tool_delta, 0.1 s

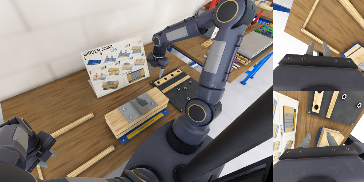R 134 587 649, 0 100 0, 83 0 -56, 56. L -309 589 159, 0 100 0, 40 0 92, 29. Base. Camera 760, 3 76 65, 100 -3 0

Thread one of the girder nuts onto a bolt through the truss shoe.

R500499500 L501500500 B494500481
